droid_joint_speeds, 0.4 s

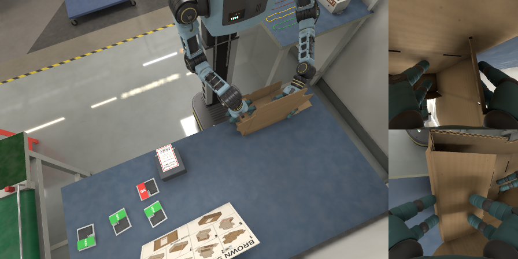R joints -2 -3 -9 111 18 -104 -77, 389 -96 879, 3 36 -93, -2 93 36, 46, tips 19 -31 115, 19 31 115, -19 31 115, -19 -31 115. L joints -6 36 -28 101 69 -35 -150, 429 107 835, 44 -67 -59, 87 48 11, 78, tips 18 47 131, 19 -47 132, -19 -47 131, -19 47 131. Torso joints 796. Base. Camera 764 -430 1811, -39 9 -92, 37 93 -7

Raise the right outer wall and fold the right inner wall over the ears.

[0.02, 0.08, -0.32, -0.12, -0.43, 0.03, 0.19, 0.60, 0.000, 0.000, 0.000, 0.000, 0.000, 0.000, 0.000, 0.000, 0.000, 0.000, 0.000, 0.000, 0.00, 0.00, 0.00, 0.00, 0.00, 0.00, 0.00, 0.28, 0.000, 0.000, 0.000, 0.000, 0.000, 0.000, 0.000, 0.000, 0.000, 0.000, 0.000, 0.000, 0.000, 0.000, 0.000, 0.000]
